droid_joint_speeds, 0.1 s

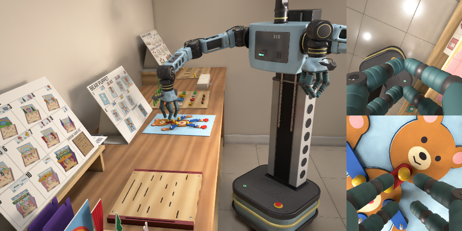R joints 80 32 -92 61 -93 81 -62, 583 -231 822, -3 0 -100, 2 -100 0, 20, tips 19 -19 131, 19 17 131, -19 14 131, -19 -14 131. L joints 94 92 -77 129 -80 103 14, 340 354 1004, 0 0 -100, 91 -41 0, 0, tips 19 6 130, 19 -7 131, -19 -8 130, -19 5 130. Torso joints 657. Base. Camera 1318 884 1343, -52 -77 -37, -81 58 -7

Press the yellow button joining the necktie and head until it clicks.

[0.00, 0.00, 0.00, 0.00, 0.00, 0.00, 0.00, 0.83, 0.000, 0.000, 0.000, 0.000, 0.000, 0.000, 0.000, 0.000, 0.000, 0.000, 0.000, 0.000, 0.00, 0.00, 0.00, 0.00, 0.00, 0.00, 0.00, 1.00, 0.000, 0.000, 0.000, 0.000, 0.000, 0.000, 0.000, 0.000, 0.000, 0.000, 0.000, 0.000, 0.000, 0.000, 0.000, 0.00]
